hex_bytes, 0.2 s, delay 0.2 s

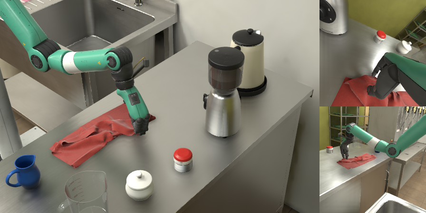R -122 1100 1307, -12 96 24, 42 27 -87, 20, tips 21 29 153, 23 86 155, 9 54 93. Camera 2027, -2 61 79, 100 4 0

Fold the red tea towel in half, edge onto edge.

7F48897D9800800800D3D800800800800800800800800800
